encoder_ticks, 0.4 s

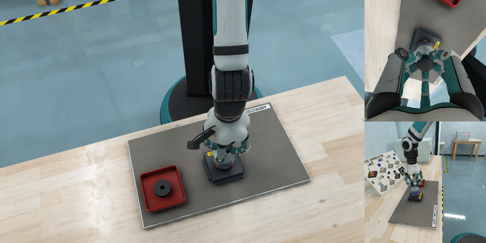R joints -8 41 97 0 41 -163, 615 81 138, 0 -1 -100, -99 15 0, 32, tips 0 -24 146, 23 -8 147, 14 19 147, -14 19 146, -23 -8 146. Torso joints 762. Camera 982 79 833, -52 -14 -84, -14 99 -8
1953,2518,3155,2043,2518,195,32,0,-24,146,23,-8,147,14,19,147,-14,19,146,-23,-8,146,762

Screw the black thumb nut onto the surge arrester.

1953,2521,3154,2043,2513,193,17,0,-12,140,7,-3,139,5,5,138,-5,7,139,-8,-4,138,762
